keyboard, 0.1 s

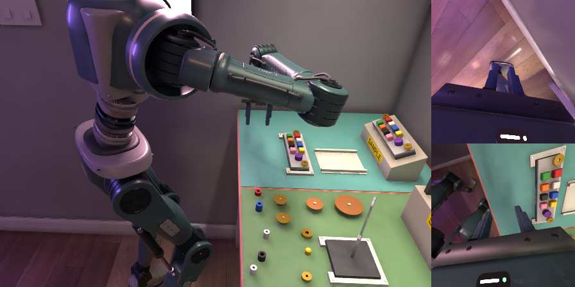R 137 540 901, 0 100 0, 100 0 -4, 50. L -422 1051 1086, -1 100 -3, 84 3 55, 21. Base. Camera 1454, 1 57 82, 100 -1 0

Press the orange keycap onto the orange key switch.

esc
